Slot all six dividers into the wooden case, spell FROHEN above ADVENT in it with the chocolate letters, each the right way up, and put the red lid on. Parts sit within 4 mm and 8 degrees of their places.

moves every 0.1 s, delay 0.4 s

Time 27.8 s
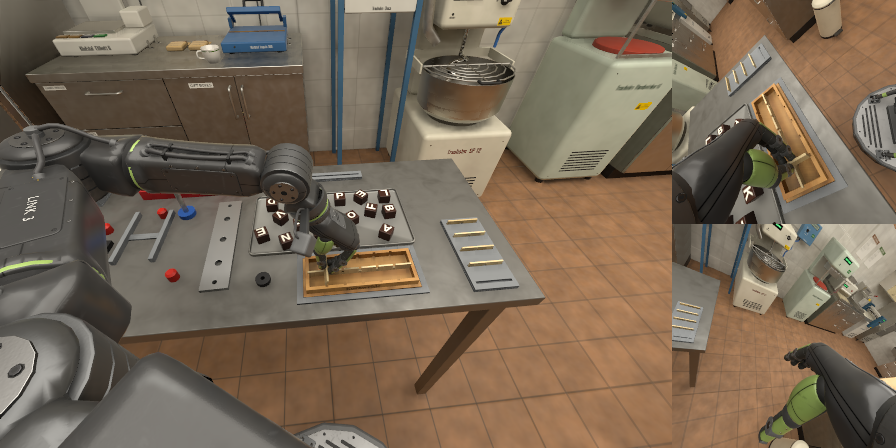C547 R632537267500600500544500590096t515488623i521606624m504606625r487607622l472604602e625537187 L495613329473596500405473483000t514461625i524447626m507446625r490457556l478458551e410555325 E527547

L496500498499500498500
L496500499498500498500
L498500500496500499500
L500500501496500499500
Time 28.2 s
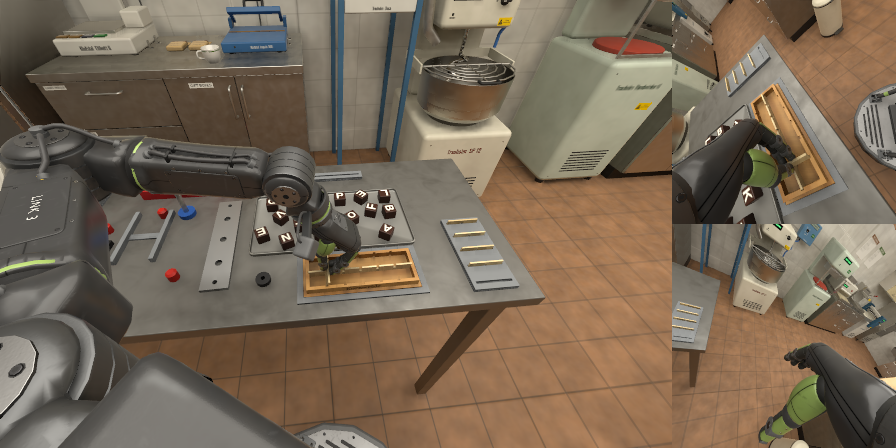C547 R632537267500600500544500590096t515488623i521606624m504606625r487607622l472604602e625537187 L495614329473596501405473483000t514461625i524447626m507446625r490457556l478458551e410555326 E527547

L501500501497500499500
L500500501499500498500
L500500500500500495500
L497500499501500490500
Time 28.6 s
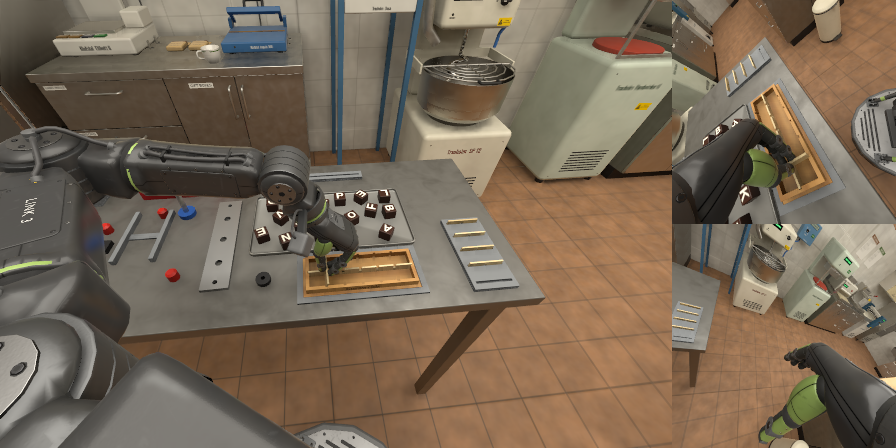C547 R632537267500600500544500590096t515488623i521606624m504606625r487607622l472604602e625537187 L495614328475597497405475484000t515461625i524447626m507446625r490457556l478458551e409555324 E527547

L494499499502500486500
L494499499501500489500
hold
hold
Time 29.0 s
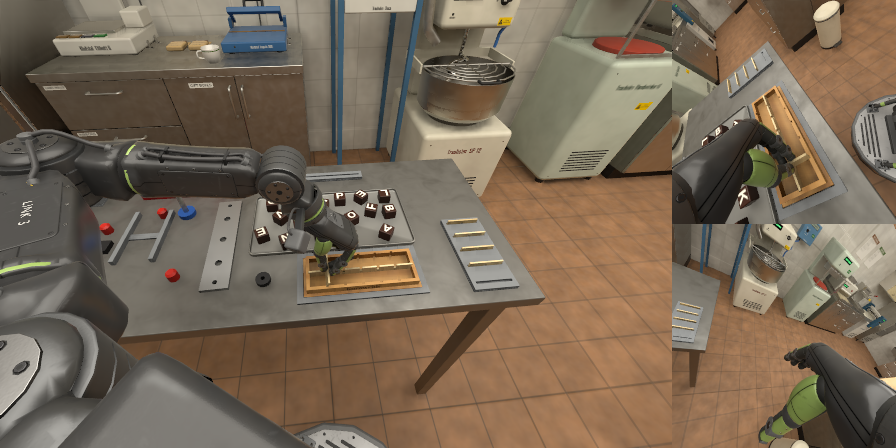C547 R632537267500600500544500590096t515488623i521606624m504606625r487607622l472604602e625537187 L495615329480598496403480484000t514461625i524447626m507446625r490457556l478458551e407556324 E527547

hold
hold
hold
L500500500
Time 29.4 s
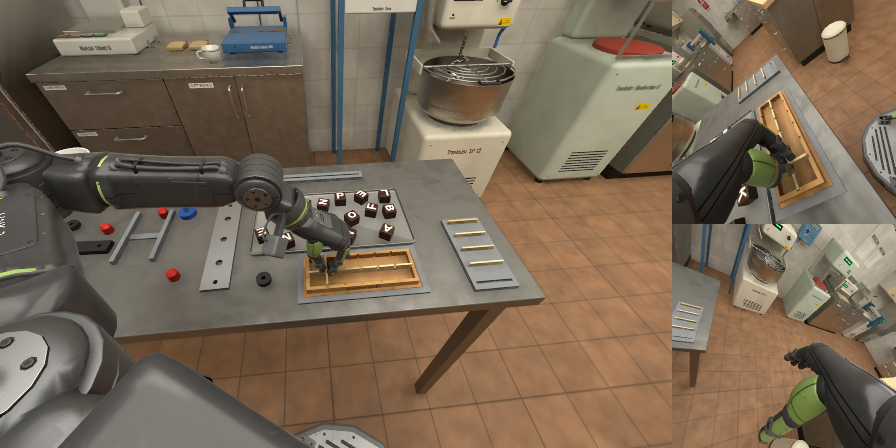C547 R632536267500600500544500590096t515488623i521606624m504606625r487607622l472604602e625537187 L494615329492600497402492484000t514461625i524447626m507446625r490457556l478458551e400557318 E527547

hold
hold
hold
hold
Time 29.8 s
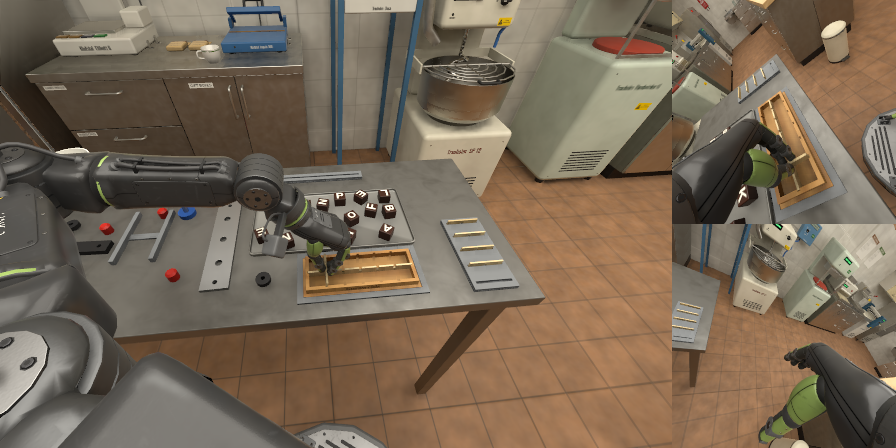C547 R632537267500600500544500590096t515488623i521606624m504606625r487607622l472604602e625537187 L494615329492600497402492484000t514461625i524447626m507446625r490457556l478458551e400557318 E527547

hold
Lt501493498i499503499m500503499
Lt500501500i500501500m500501500
Lt500502500i500498500m500498500
Lt500504500i500496500m500496500
Lt500507499i501491499m500492499r500501502l500501501
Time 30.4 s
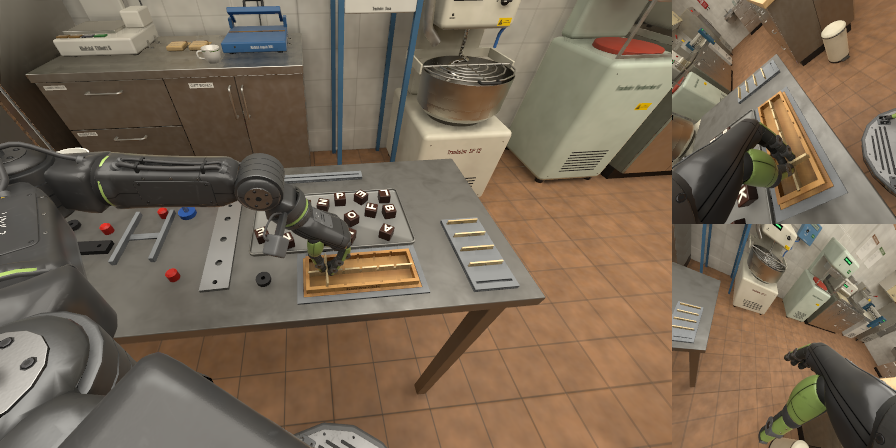C547 R632537267500600500544500590096t515488623i521606624m504606625r487607622l472604602e625537187 L495615329492600497402492484000t514461625i524447626m507446625r490457556l478458551e400557318 E527547

Li500492499r500503503l501503503
Lt501506499i499496499m499497500r500502506l500501504
Lt501501500i499499500r500501504l500501503
Lt500499500r500500503l500501506
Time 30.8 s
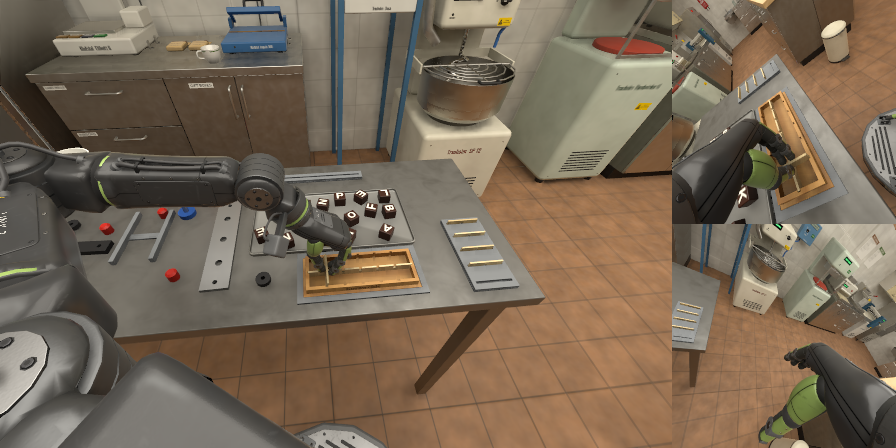C547 R632537267500600500544500590096t515488623i521606624m504606625r487607622l472604602e625537187 L495615329492600497402492484005t514464625i524444626m507443625r490458556l478458551e400557318 E527547

Lt500498500i500501500m500501500r500500502
L499498499t500498500r500500502
L499496499r500500502
L500491500r500500502
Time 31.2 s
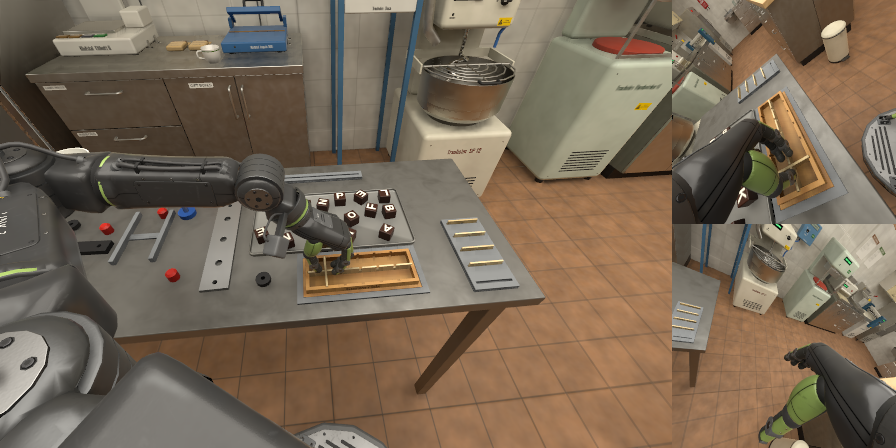C547 R632537267500600500544500590096t515488623i521606624m504606625r487607622l472604602e625537187 L495615329492600497402492484017t515470624i524438625m506438625r490460562l478460555e400557318 E527547

L502486500500499500500r500500502
L509482500500495500500
L519481501501490499500
L531483501501483499500
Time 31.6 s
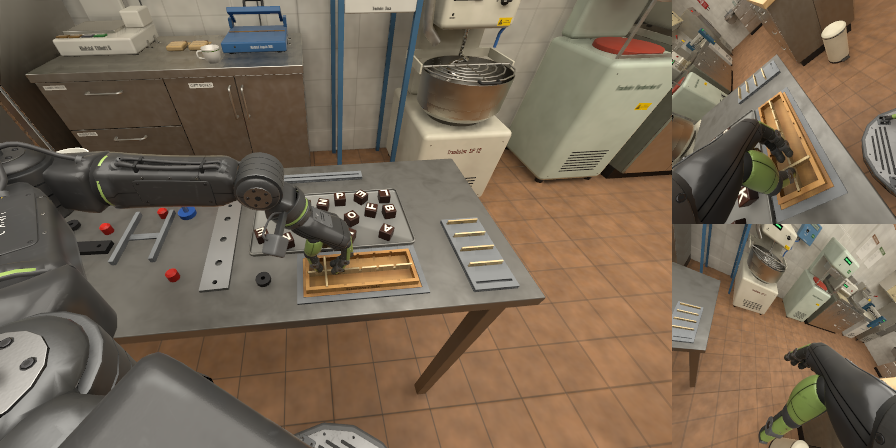C547 R632537267500600500544500590096t515488623i521606624m504606625r487607622l472604602e625537187 L495614329492600497402492484014t515468624i524439625m506439625r490460564l478461559e400557318 E527547

L543486502500477499500e544493529
L551489503501473499500
L555492503501470499500
L556494503501469498500
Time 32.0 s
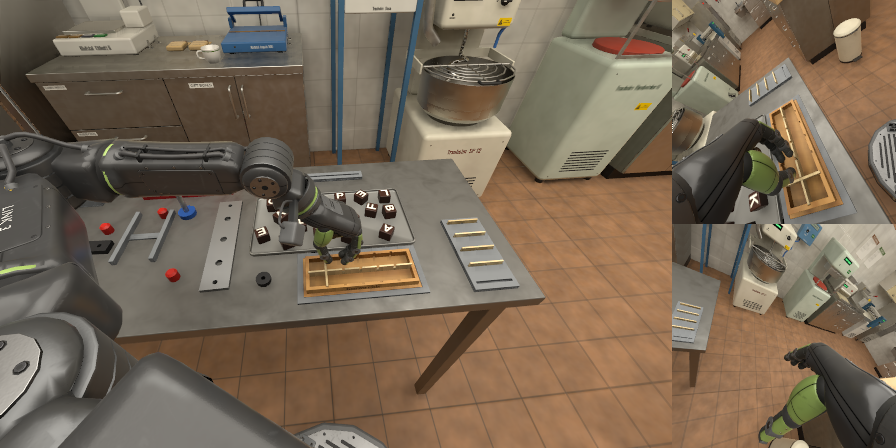C547 R632536267500600500544500590096t515488623i521606624m504606625r487607622l472604602e625537187 L501607329493600497404493473014t515467624i524439625m506439625r490460566l478461559e404556321 E527547

L556495503502469498500
L555498503502469499500e581496507
L555500503502469499500e579496499
L556502503502469499500e578498490
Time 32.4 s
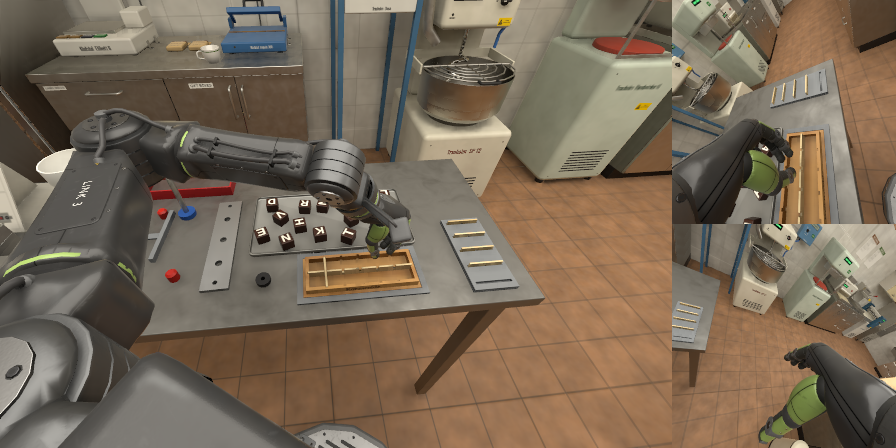C547 R632537267500600500544500590096t515488623i521606624m504606625r487607622l472604602e625537187 L523603331496600496423494437014t515467624i524439625m506439625r490460566l478461559e427554333 E527547

L555505502502470499500
L552508502502472500500
L546509502501474500500
L536512502501479499500
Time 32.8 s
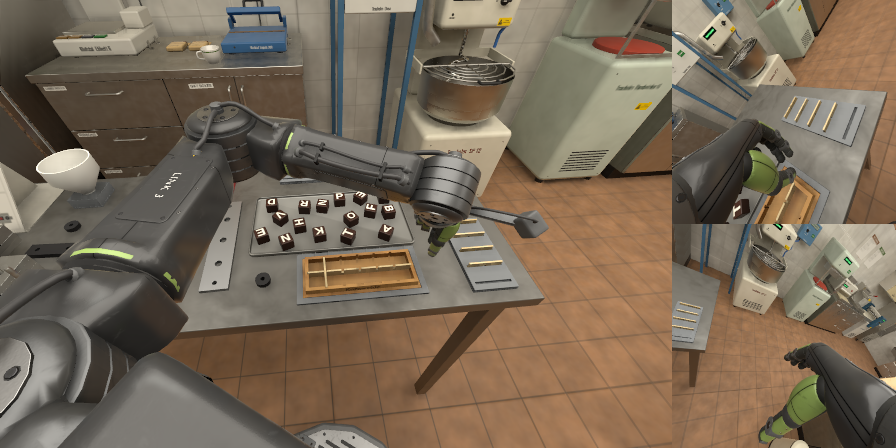C547 R632537266500600500544500590096t515488623i521606624m504606625r487607622l472604602e624538187 L548603333499600497459497409013t515467624i524439625m506439625r490460566l478461559e461553337 E527547

L524514501501486499500
L513512501501492499500
L505508501
L501504501500499500500
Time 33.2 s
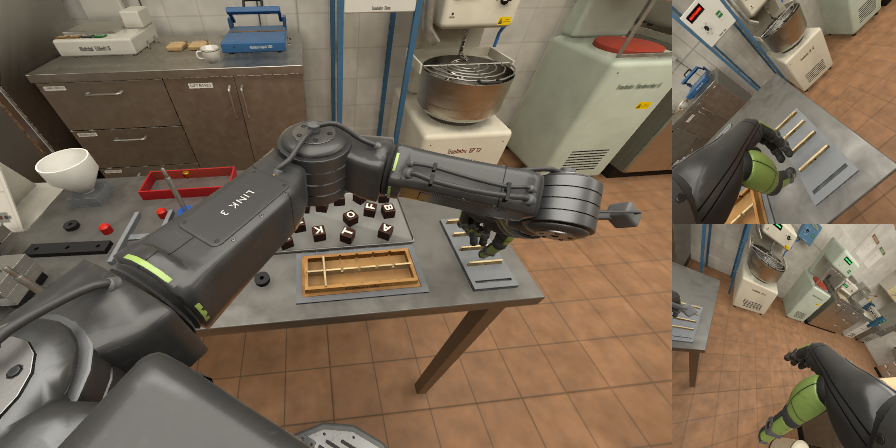C547 R632536267500600500544500590096t515488623i521606624m504606625r487607622l472604602e624537187 L570606334499600499499499400013t515467624i524439625m506439625r490460566l478461559e492554327 E527547

L499501499
hold
hold
hold
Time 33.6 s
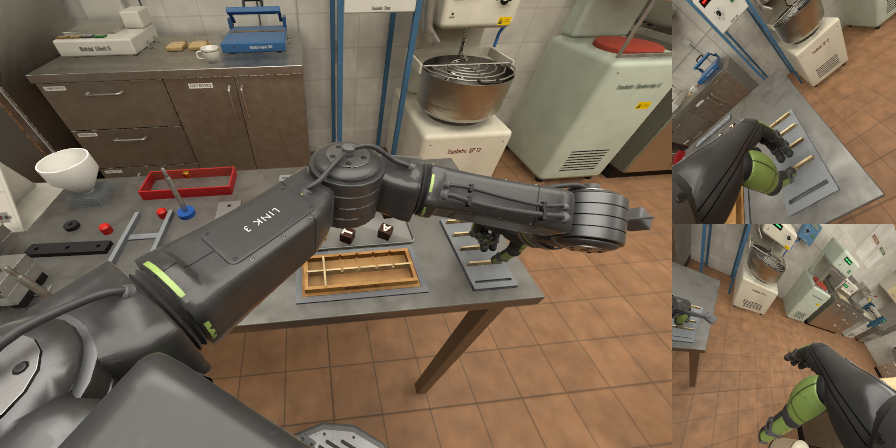C547 R632536267500600500544500590096t515488623i521606624m504606625r487607622l472604602e624537187 L576611335500600500510500400013t515467624i524439625m506439625r490460566l478461559e502558320 E527547

hold
hold
L498498500
hold
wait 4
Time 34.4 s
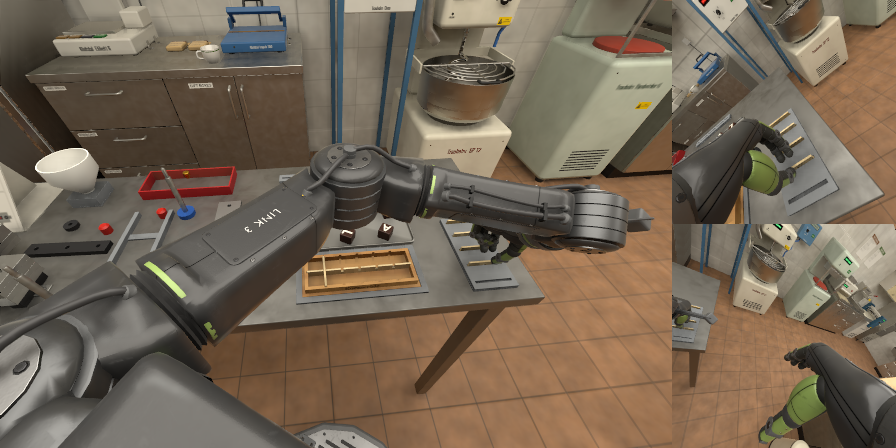C547 R632536267500600500544500590096t515488623i521606624m504606625r487607622l472604602e624537187 L576611335500600500510500401013t515467624i524439625m506439625r490460566l478461559e502558320 E527547

hold
L498502500
L498506500
L499510500
L499511500499500499500
L498510499e502503499
L498508500
L499504500
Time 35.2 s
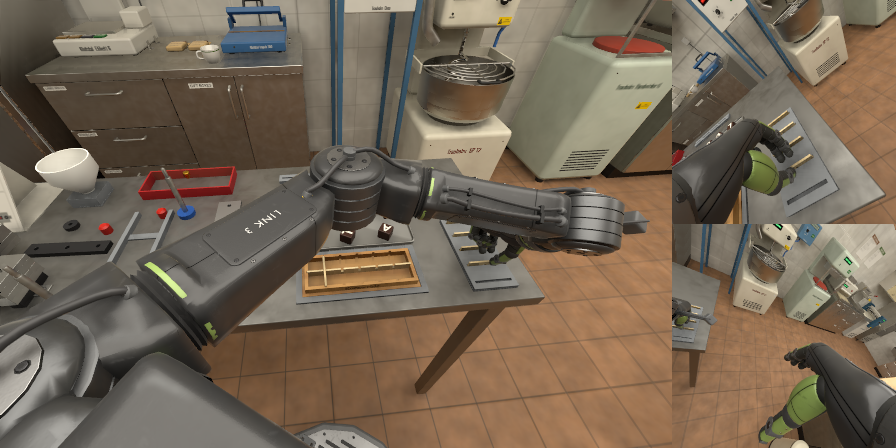C547 R632536267500600500544500590096t515488623i521606624m504606625r487607622l472604602e624537187 L575613335500600500510500401013t515467624i524439625m506439625r490460566l478461559e502559320 E527547

L499502499t500496500i500504500m500505500
hold
Lt500495500i500504500m500505500
Lt500495500i500504500m500505500
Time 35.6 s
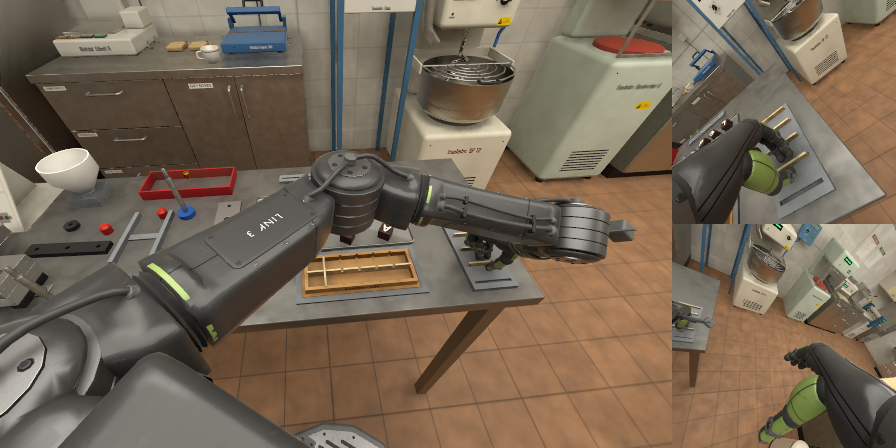C547 R632537267500600500544500590096t515488623i521606624m504606625r487607622l472604602e624537187 L575618335500600499510499401013t515467624i524439625m506439625r490460566l478461559e502561320 E527547

Lt500495500i500504500m500505500
Lt500494500i500505500m500502500
Lt500497499i500501500
Lt501492497i499501499m500503498r500500499l501500499
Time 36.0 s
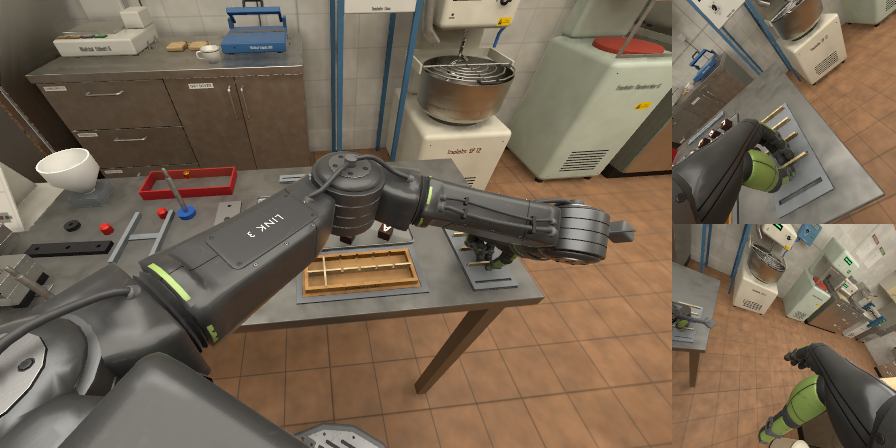C547 R632537267500600500544500590096t515488623i521606624m504606625r487607622l472604602e624537187 L576617335500600499510499401006t515465625i524443625m506445625r490460566l478461559e502561320 E527547

Lt501488495i499503498m500505497r500500497l501500497
Lt501487495i499505498m499506497
Lt501489496r500500497l501500497
L498498499r500500497
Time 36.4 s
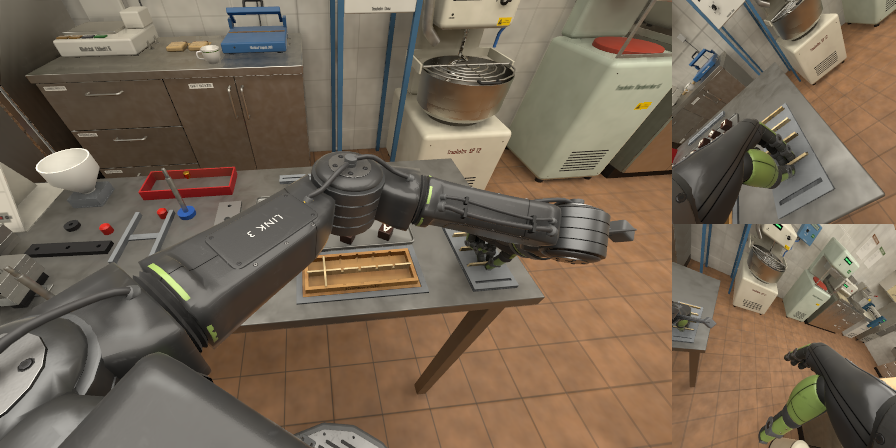C547 R632537267500600500544500590096t515488623i521606624m504606625r487607622l472604602e624537187 L576617335501600499510499401002t515463625i524446626m506446626r490460566l478461559e502561320 E527547

L498495499l501499498
L497488499500501500500m500506497r500500497l500500498
L494482499500503500500
L484479499499508501500r500499497l500500498
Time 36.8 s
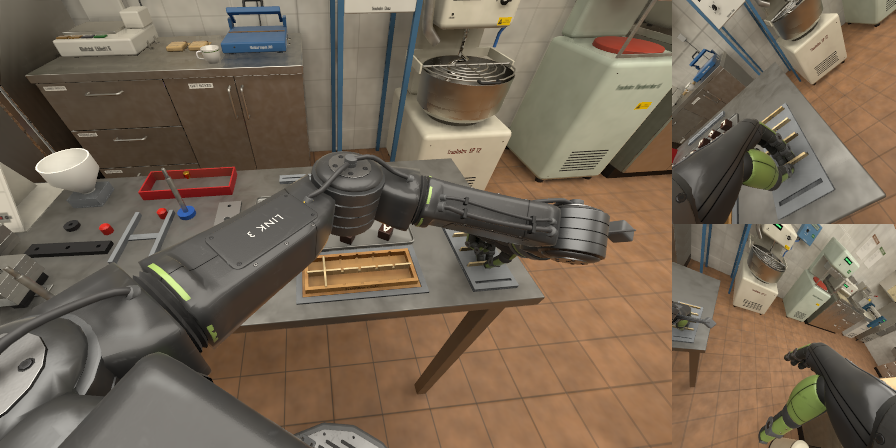C547 R632537267500600500544500590096t515488623i521606624m504606625r487607622l472604602e624537187 L576618335500600499510499401000t515461624i524446625m506446625r490460562l479461556e502561320 E527547

L474480499498514501500
L464482499497521501500
L456485498496527501500t501490497r499499499l500499499e445489528
L450488497496530502500e437490524
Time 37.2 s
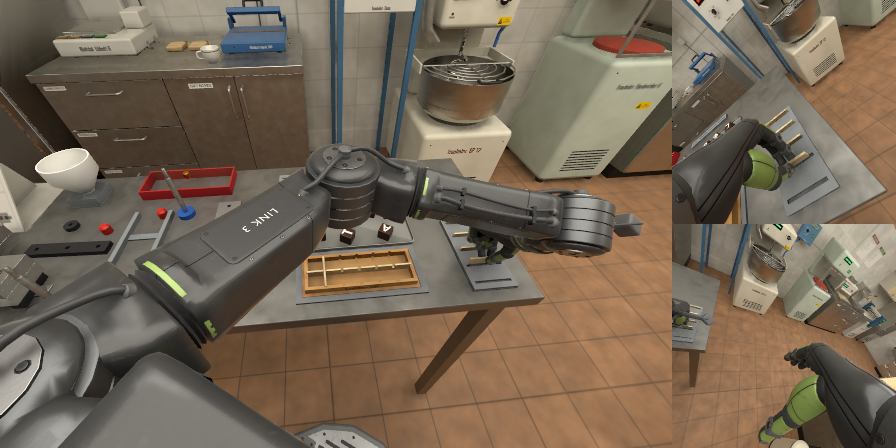C547 R632537267500600500544500590096t515488623i521606624m504606625r487607622l472604602e624537187 L574612335500600499506499400000t515461624i524446625m506446625r490460559l479461554e500559321 E527547

L449490496496531503500e437494518
L449493496496532503500r500499499l500499499e434497512
L449496496497532503500
L449499496497531504500
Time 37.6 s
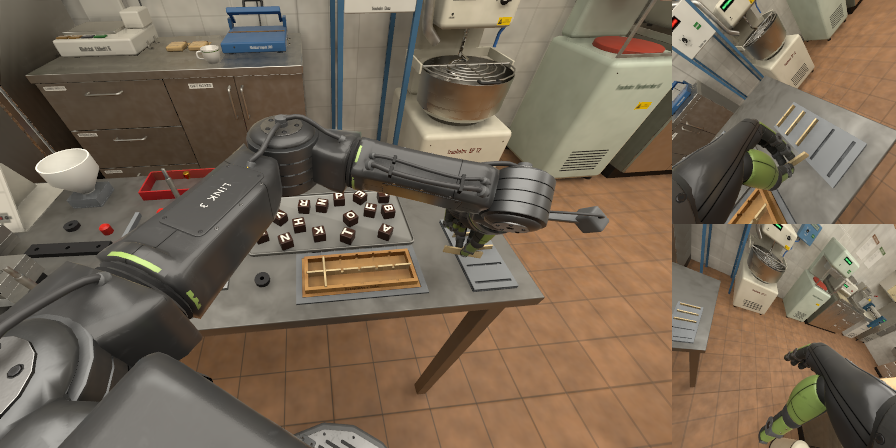C547 R632537267500600500544500590096t515488623i521606624m504606625r487607622l472604602e624537187 L558606334497600495473494404000t515461624i524446625m506447625r490459557l479460552e482555332 E527547

L449500496498532505500
L449502496498532505500r500499500
L450505496499531505500
L455508496499528504500
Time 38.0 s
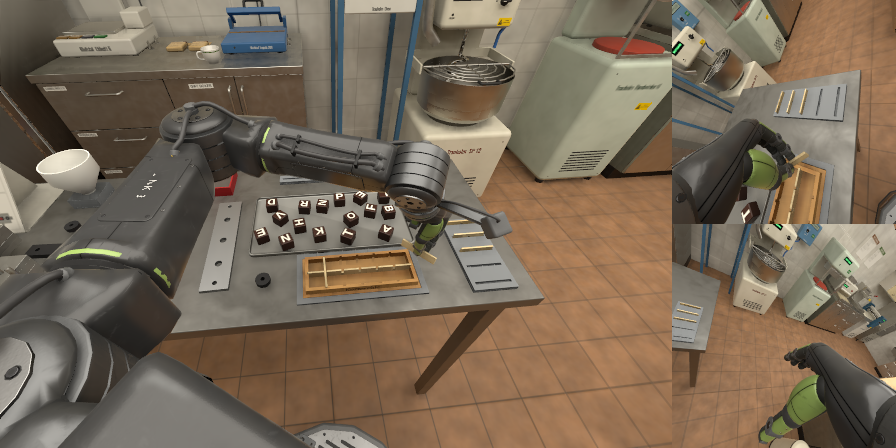C547 R632537266500600500544500590096t515488623i521606624m504606625r487607622l472604602e625537187 L536604332489599493432488428000t515461624i524446625m506447625r490458556l478459551e453553338 E527547

L462511497499523503500
L472513498500517503500
L482513498500512502500
L491509499500506501500
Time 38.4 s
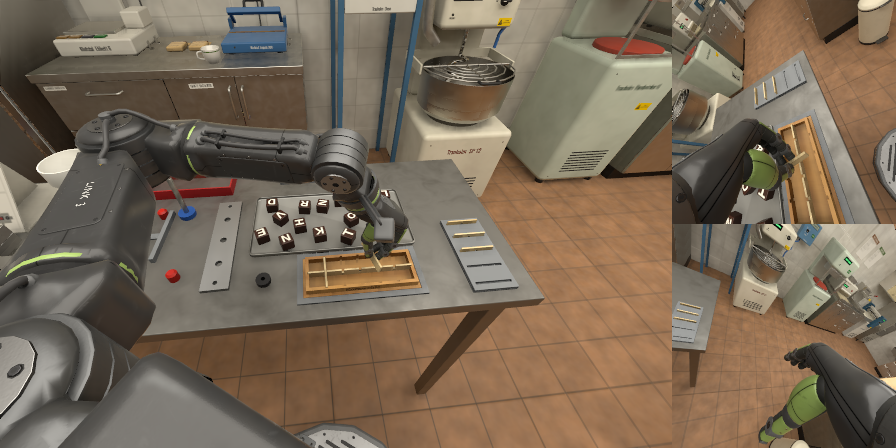C547 R632537266500600500544500590096t515488623i521606624m504606625r487607622l472604602e625538187 L514606330480598498408481466000t515461624i524446625m506447625r490458556l478459551e428554334 E527547

L496505500
hold
L499500499
hold
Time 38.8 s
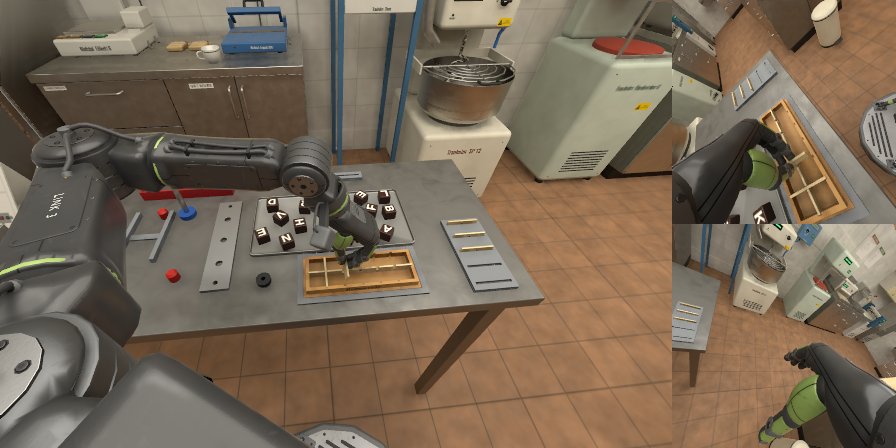C547 R632537267500600500544500590096t515488623i521606624m504606625r487607622l472604602e625537187 L504611330477597503403478489000t515461624i524446625m506447625r490457556l478459551e416557329 E527547

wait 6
L499500499500500502500
L499502499499500503500
L500503499
L500504500
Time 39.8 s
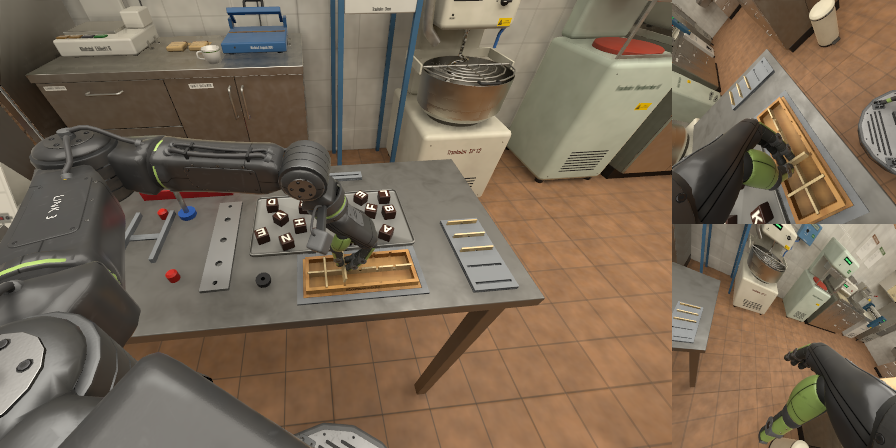C547 R632537267500600500544500590096t515488623i521606624m504606625r487607622l472604602e625537187 L503612330477597503403478489000t515461624i524446625m506447625r490457556l478459551e416557328 E527547

L500503500
L500502499
L500501499501500500500
L500500498
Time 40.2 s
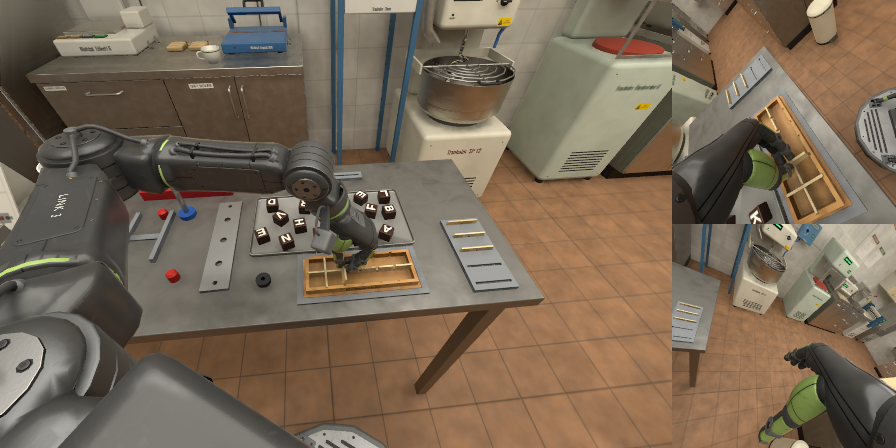C547 R632537267500600500544500590096t515488623i521606624m504606625r487607622l472604602e625537187 L503613329474597502404475489000t515461624i524446625m506447625r490457556l478459551e417557329 E527547

L498500498500500499500
L496500498
L496500499498500498500
L498500500496500498500
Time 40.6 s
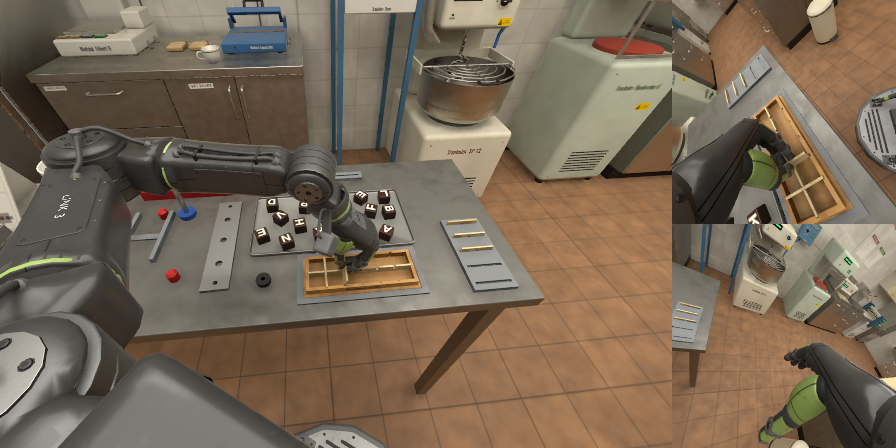C547 R632537267500600500544500590096t515488623i521606624m504606625r487607622l472604602e625537187 L504614330474597502404475489000t515461624i524446625m506447625r490457556l478459551e418558330 E527547

L500500501496500499500i498506497e499498500
L501500501497500500500
L501500500498500498500
L499500500500500495500
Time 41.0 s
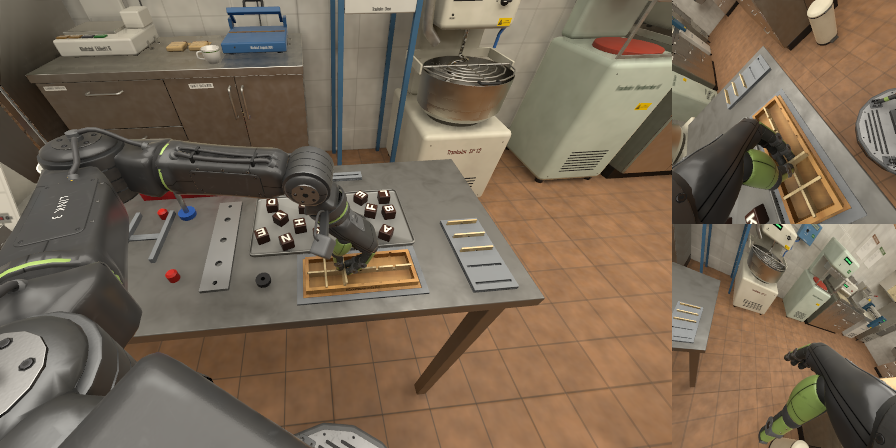C547 R632537267500600500544500590096t515488623i521606624m504606625r487607622l472604602e625537187 L503615329476597501403476489000t515461624i524446625m506447625r490457556l478459551e416558329 E527547

L496500499501500490500
L493500499502500486500
L494499499501500489500
hold
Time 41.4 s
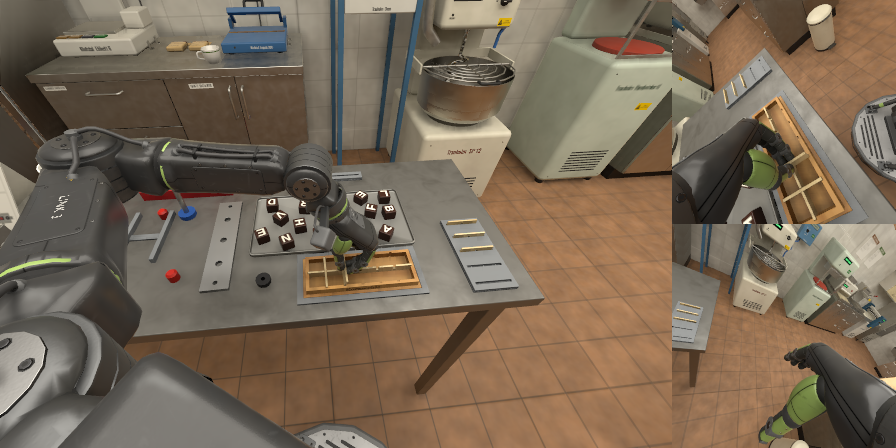C547 R632537267500600500544500590096t515488623i521606624m504606625r487607622l472604602e625537187 L504615329478597497403477490000t515461624i523447624m506447625r490457556l478459551e416558329 E527547

hold
L500500500i499504499
hold
hold
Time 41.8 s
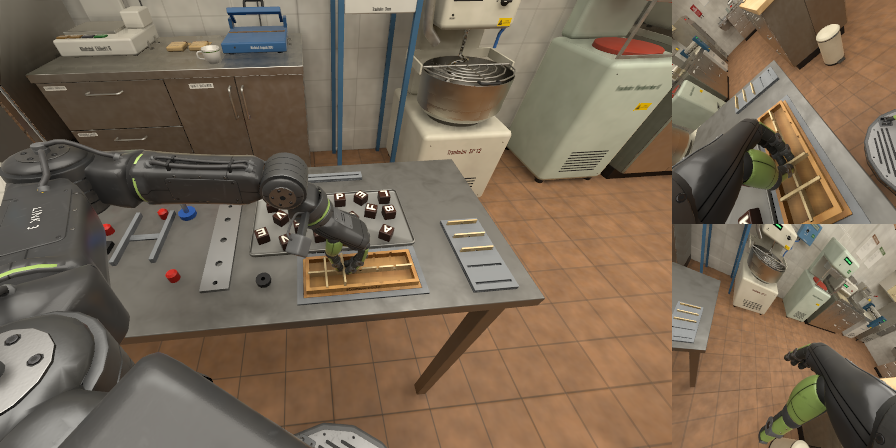C547 R632537266500600500544500590096t515488623i521606624m504606625r487607622l472604602e625538187 L503615329493600498401493490000t514461624i523447624m506447625r490457556l478459551e408560323 E527547

hold
hold
hold
hold
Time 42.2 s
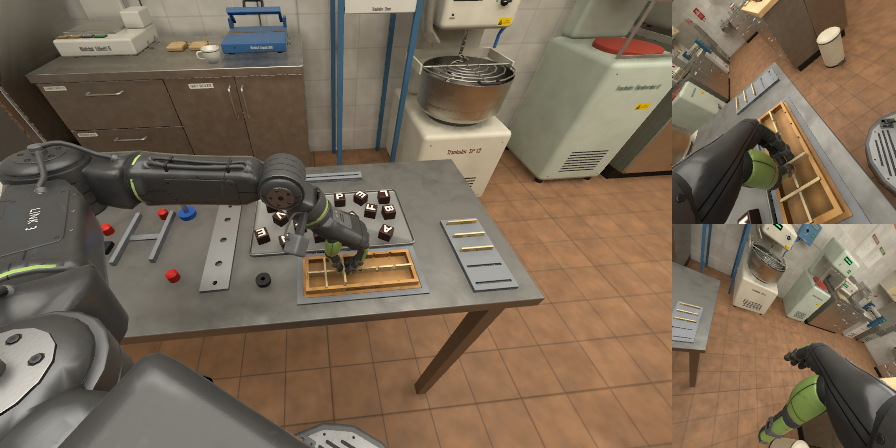C547 R632537267500600500544500590096t515488623i521606624m504606625r487607622l472604602e625537187 L503615329494600498401493490000t515461624i523446625m506447625r490457556l478459551e407560323 E527547

hold
hold
Lt500495499i500503499m500503499
Lt500501500i500501500m500501500
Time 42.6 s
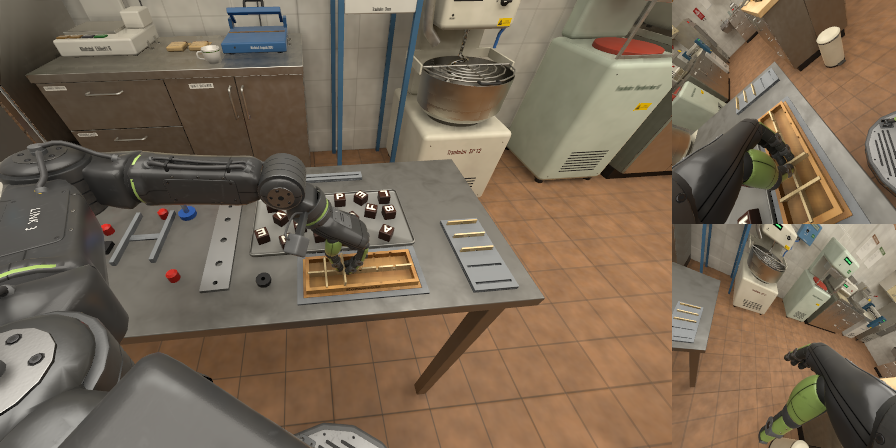C547 R632537267500600500544500590096t515488623i521606624m504606625r487607622l472604602e625537187 L503615329494600498401493490000t515461624i523446625m506447625r490457556l478459551e407560323 E527547

Lt500502500i500498500m500498500
Lt500504500i500496500m500496500
Lt500505500i500493500m500493500r500501502l500501501
Lt501505500i500495500r500501504l501503503
Lt501505500l501502505
Lr500501506
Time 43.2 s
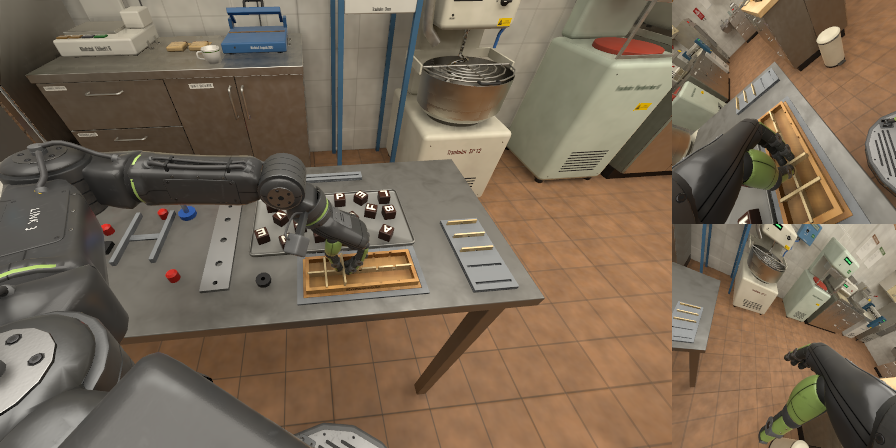C547 R632537267500600500544500590096t515488623i521606624m504606625r487607622l472604602e625537187 L503615329493600498401493490002t514463625i523446625m506446626r490457556l478459551e407560323 E527547

Lt500501500i501499500r500501505l500500502
Lt500499500r500501505l500500502
L499498499r500500502
L499496499t500498500r500500501l501500502
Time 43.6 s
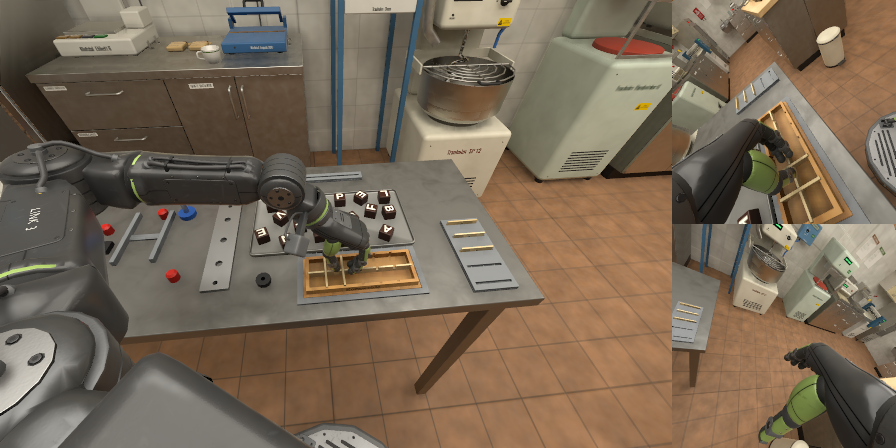C547 R632537267500600500544500590096t515488623i521606624m504606625r487607622l472604602e625537187 L503615329493600498401493490014t515468624i523440625m506439626r490459560l479461554e407560323 E527547

L500491500
L501486500500499500500l500500502
L507483501501495500500
L516482503501490499500
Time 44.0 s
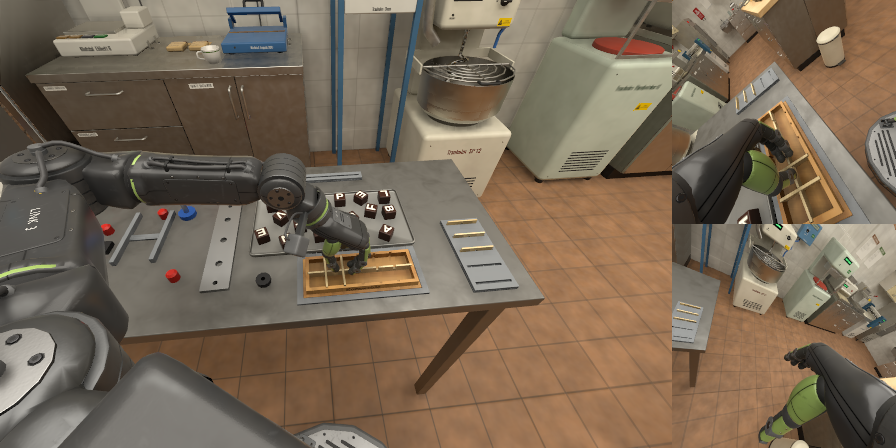C547 R632537267500600500544500590096t515488623i521606624m504606625r487607622l472604602e625537187 L503615329493600498401493490015t515469624i524439625m506439626r490460565l478461557e407560323 E527547

L527483505500483499500
L537485507500476499500
L544488509501472499500e550493523
L548491510501469499500
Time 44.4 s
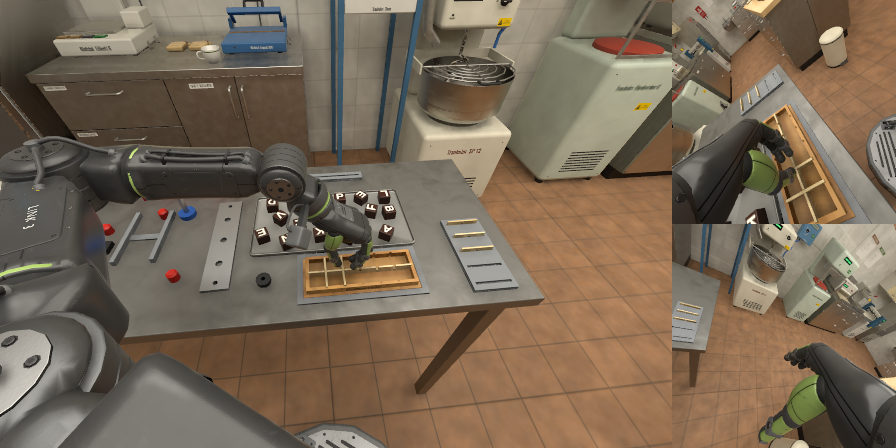C547 R632537267500600500544500590096t515488623i521606624m504606625r487607622l472604602e625537187 L504610330493600498401493487014t515468624i524439625m506439626r490460566l479461559e408558324 E527547

L550494510501468499500
L551495509501467498500
L550498509501467499500
L550500510502467499500e573497498
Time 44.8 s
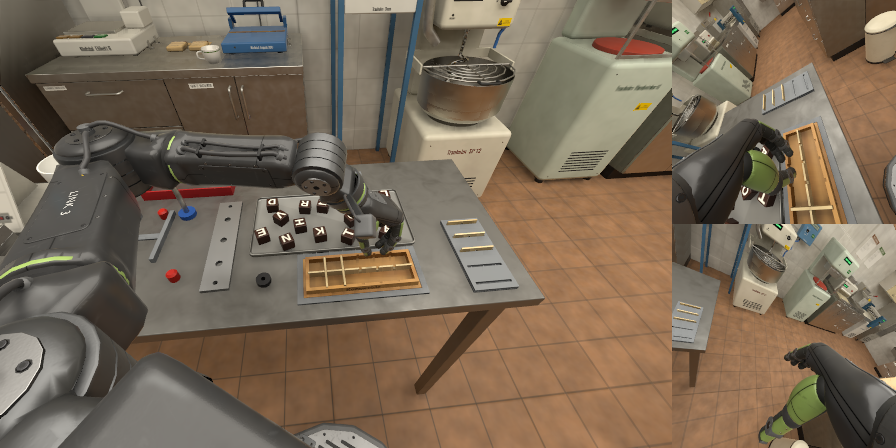C547 R632537267500600500544500590096t515488623i521606624m504606625r487607622l472604602e625537187 L520604333495600497411495456014t515467624i524439625m506439626r490460566l478461559e424556332 E527547

L549503510502468499500e572497491
L549505510502468499500
L546508510501470500500
L541510508501473500500
